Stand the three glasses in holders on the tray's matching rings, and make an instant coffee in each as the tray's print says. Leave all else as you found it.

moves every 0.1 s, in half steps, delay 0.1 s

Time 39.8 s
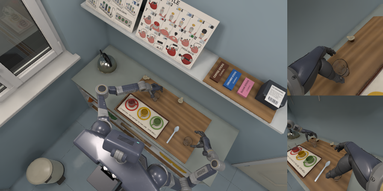C565 R615819312445575536540486590090t516494624i524599625m506599625r490540566l479539559e594842237 L556855417517598490416509446092t515507624i523400626m506399625r490460566l479461560e449798392

L497540496e507518499
L497528496
L498512499500500500500
L498504499
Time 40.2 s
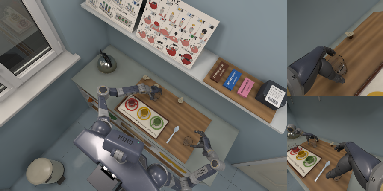C565 R615819313445575536540486590090t516494624i524599625m506599625r490540566l479539559e594842237 L556864417517598490416509446092t515507624i523400626m506399625r490460566l479461560e449802391

hold
hold
Lt500496500i500503500m500504500
Lt500488500i500511500m500512500
Li500511500m500512500
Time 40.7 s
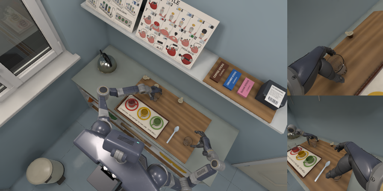C565 R615819313445575536540486590090t516494624i524599625m506599625r490540566l479539559e594842237 L556865417516598490416508446088t515505625i523402626m506401625r490460566l479461560e450802391

Lt500490500i500510500m500512500
Lt500489500i500510500m500512500
Lt500488500i500510500m500511500
Lt500501500i501500500m500500499
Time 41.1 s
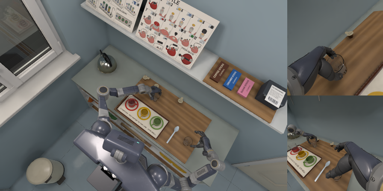C565 R615819313445575536540486590090t516494624i524599625m506599625r490540566l479539559e594842237 L556865417516598490416508446062t515493625i523416626m506416626r490460566l479461560e450802391

Lt500493500i500499500m500502499r500500499l500500499
Lt500486500i499502500m500505499r500500497l500500497
Lt501481499i499506500m500508499
Lt501484499i499507500m500509499r500500497l501500497
Lt501484498i500508499m500510498r500500497l501499497
